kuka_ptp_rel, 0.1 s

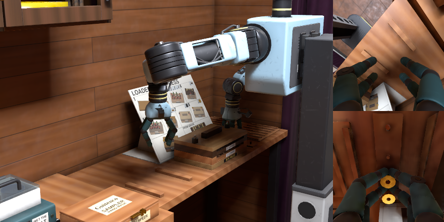R joints 75 61 -118 114 63 -57 -26, 355 -251 15, 0 0 -100, 1 100 0, 0, tips 19 -7 130, 19 7 130, -19 7 130, -19 -9 130. L joints 78 81 -98 132 -106 76 98, 336 284 145, 0 0 -100, 72 70 0, 45, tips 19 31 131, 19 -30 131, -19 -31 131, -19 31 131. Torso joints 863. Base. Camera -542 1418 617, 58 -78 -25, -80 -60 -1

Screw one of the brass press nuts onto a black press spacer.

R: PTP_REL {A1 0.56, A2 0.56, A3 0.23, A4 0.80, A5 0.36, A6 -0.67, A7 -0.16}
L: GRIP(45.0)
